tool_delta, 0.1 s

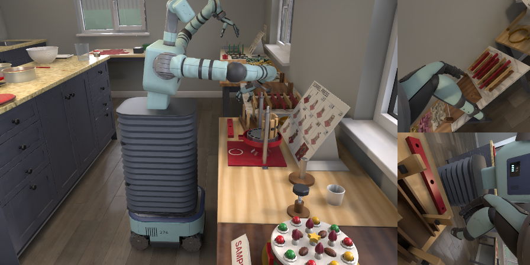R 236 496 1621, -2 89 46, -100 0 -6, 31, tips 13 18 104, 18 61 105, 3 61 105. L 189 201 2044, 0 100 0, -100 0 7, 81, tips 13 10 103, 18 -89 104, 3 -90 105. Base. Camera 629, -1 39 92, 100 2 0

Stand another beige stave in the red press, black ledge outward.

R503500504500500500499m500500500 L500500500 B500500500
